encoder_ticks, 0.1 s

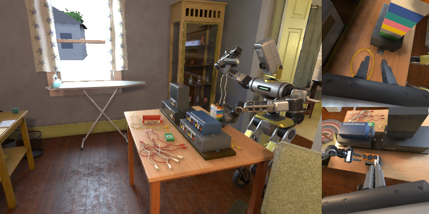R joints 138 58 -78 122 -70 97 57, 341 -189 1206, 60 14 -79, 23 -97 -1, 3. L joints 90 31 -104 90 -65 47 -43, 477 10 859, 0 -59 -81, -100 -1 0, 30. Torso joints 347. Base. Camera 1441 1009 1409, -39 -87 -31, -91 41 2
3621,2713,1157,3441,1251,3150,2698,3,3076,2405,863,3073,1307,2582,1559,30,347,0,0,2048

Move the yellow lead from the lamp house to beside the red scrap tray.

3620,2713,1157,3441,1251,3150,2698,4,3074,2403,859,3073,1302,2578,1561,30,347,0,0,2048
